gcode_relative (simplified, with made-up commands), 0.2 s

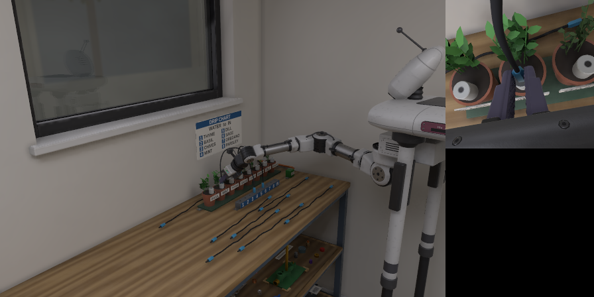R 928 298 980, 68 15 -72, 21 -98 0, 13. Base. Camera -434 1386 1660, 75 -60 -28, -63 -77 -3

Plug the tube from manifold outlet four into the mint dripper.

G91 G1 X0.0 Y0.0 Z0.0 A0.0 B0.0 C0.0 S25.7
